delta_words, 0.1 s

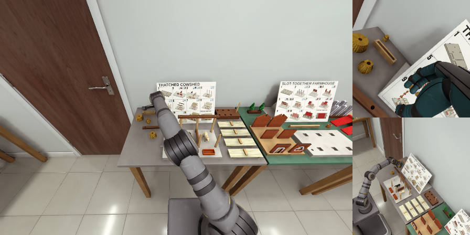R -113 523 605, 0 100 0, -7 0 100, 29, tips 12 19 104, 20 60 105, 5 60 105. Base. Camera 661, 0 68 74, 100 0 0

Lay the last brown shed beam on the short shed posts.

R left 8 down 57 away 1 tipaway 0 open 1t500500500i500500500m500500500 B500500500
